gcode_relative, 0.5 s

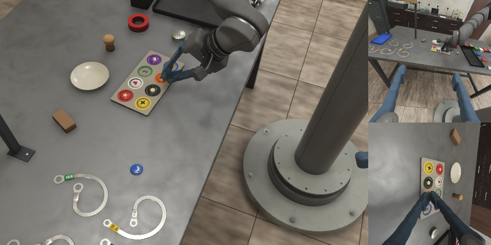R 524 -258 52, 38 -53 -76, 47 -59 65, 3. L 430 184 232, 41 -79 -46, -88 -47 1, 124. Camera 920 271 776, -37 -44 -82, -77 63 1

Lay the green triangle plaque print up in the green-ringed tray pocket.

T1 G91 G1 X15.5 Y-62.8 Z-5.5 A10.6 B7.2 C3.1 S0.4
